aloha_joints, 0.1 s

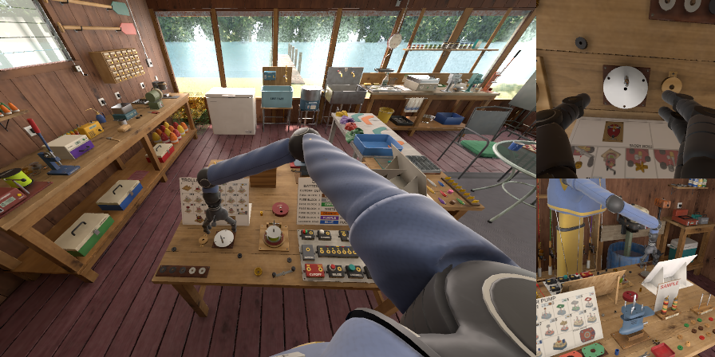R joints 82 17 -110 85 -67 -6 91, 774 -12 94, 0 0 -100, 39 92 0, 118, tips 0 -71 177, 15 70 178, -15 69 179. Torso joints 919. Base. Camera 139 -36 934, 72 -29 -63, -37 -93 0
[1.436, 0.301, -1.926, 1.483, -1.165, -0.100, 1.590, 0.77, 0.000, -0.071, 0.177, 0.015, 0.070, 0.178, -0.015, 0.069, 0.179, 0.919, 0.000, 0.000, 0.000]

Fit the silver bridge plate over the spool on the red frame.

[1.404, 0.289, -1.948, 1.445, -1.129, -0.112, 1.576, 0.78, 0.000, -0.071, 0.177, 0.015, 0.069, 0.178, -0.015, 0.069, 0.178, 0.923, 0.000, 0.000, -0.001]
